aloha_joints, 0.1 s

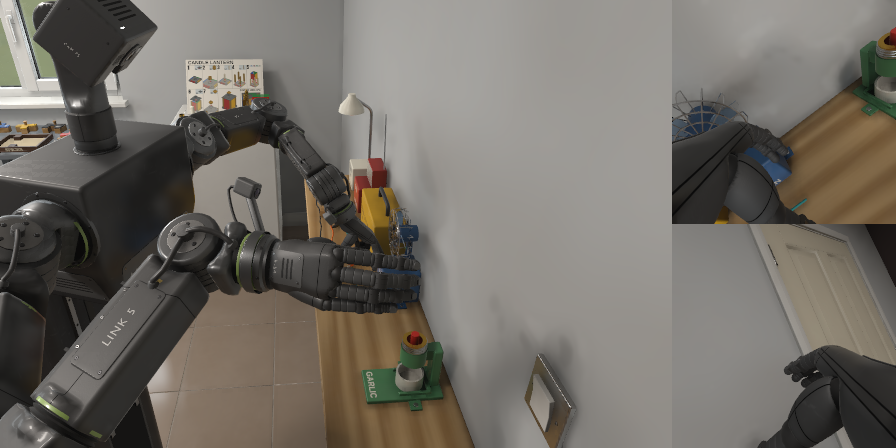R joints 65 58 -46 136 12 -74 129, 541 -181 501, 80 55 -24, 60 -71 38, 81, tips 13 -10 103, 18 89 104, 3 90 105, -11 90 102, -24 88 86. L joints 39 84 -58 131 47 -63 78, 413 311 145, -9 -18 -98, -94 -32 15, 68, tips 13 1 104, 20 -80 105, 5 -80 105, -8 -34 56, -18 -33 51. Torso joints 872. Base. Camera 597 -603 791, -22 84 -50, 97 26 1
[0.677, 1.460, -1.018, 2.282, 0.820, -1.091, 1.369, 0.84, 0.013, 0.001, 0.104, 0.020, -0.080, 0.105, 0.005, -0.080, 0.105, -0.008, -0.034, 0.056, -0.018, -0.033, 0.051, 1.130, 1.019, -0.809, 2.377, 0.203, -1.296, 2.246, 1.00, 0.013, -0.010, 0.103, 0.018, 0.089, 0.104, 0.003, 0.090, 0.105, -0.011, 0.090, 0.102, -0.024, 0.088, 0.086, 0.872, 0.000, 0.000, 0.000]

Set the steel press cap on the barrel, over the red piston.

[0.629, 1.611, -1.046, 2.229, 0.917, -0.979, 1.224, 0.84, 0.013, 0.001, 0.105, 0.020, -0.080, 0.105, 0.006, -0.079, 0.105, -0.009, -0.034, 0.055, -0.018, -0.033, 0.051, 1.130, 1.019, -0.810, 2.376, 0.203, -1.297, 2.245, 1.00, 0.013, -0.010, 0.103, 0.018, 0.089, 0.104, 0.003, 0.090, 0.105, -0.011, 0.090, 0.102, -0.024, 0.088, 0.086, 0.872, 0.000, 0.000, 0.000]
